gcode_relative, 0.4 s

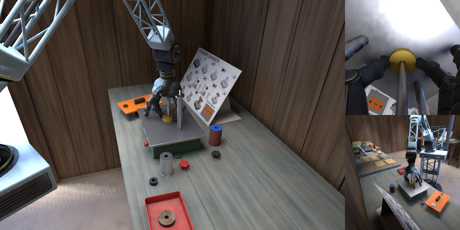R 699 0 120, 0 0 -100, -21 98 0, 45, tips 0 -35 175, 30 95 176, 0 33 178, -30 95 177. Camera 56 -635 663, 62 59 -52, 68 -73 -1

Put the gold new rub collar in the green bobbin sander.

G91 G1 X1.0 Y-0.2 Z0.0 A0.0 B0.0 C0.0 S55.8
M100 (thumb) 0.0 -7.2 0.2
M100 (index) 0.0 10.1 -5.1
M100 (middle) 0.0 8.2 -0.6
M100 (ring) 0.0 10.1 -5.1
